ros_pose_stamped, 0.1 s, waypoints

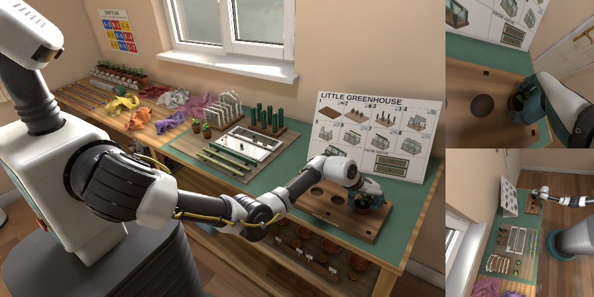R 619 -449 813, -1 -5 -100, 85 -53 2, 44, tips 15 14 125, 21 73 126, 4 74 126, -12 67 122, -28 69 109. Base. Camera -115 -582 1555, 58 58 -58, 63 -76 -13
pose: {position: {x: 0.6194, y: -0.4489, z: 0.8127}, orientation: {x: 0.873, y: 0.487, z: -0.018, w: 0.019}}
gripper: {position: 0.0441}
thumb: {thumb_x: 0.0149, thumb_y: 0.0144, thumb_z: 0.1246}
index: {index_x: 0.0210, index_y: 0.0730, index_z: 0.1256}
middle: {middle_x: 0.0038, middle_y: 0.0739, middle_z: 0.1256}
ring: {ring_x: -0.0124, ring_y: 0.0670, ring_z: 0.1217}
little: {little_x: -0.0278, little_y: 0.0694, little_z: 0.1091}
base: {forward: 0.0000, left: 0.0000, turn_left: 0.000}

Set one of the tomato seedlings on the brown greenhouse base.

pose: {position: {x: 0.6190, y: -0.4490, z: 0.8117}, orientation: {x: 0.874, y: 0.485, z: -0.018, w: 0.018}}
gripper: {position: 0.0456}
thumb: {thumb_x: 0.0150, thumb_y: 0.0130, thumb_z: 0.1244}
index: {index_x: 0.0212, index_y: 0.0746, index_z: 0.1254}
middle: {middle_x: 0.0038, middle_y: 0.0757, middle_z: 0.1255}
ring: {ring_x: -0.0124, ring_y: 0.0690, ring_z: 0.1217}
little: {little_x: -0.0278, little_y: 0.0714, little_z: 0.1091}
base: {forward: -0.0002, left: -0.0007, turn_left: -0.001}
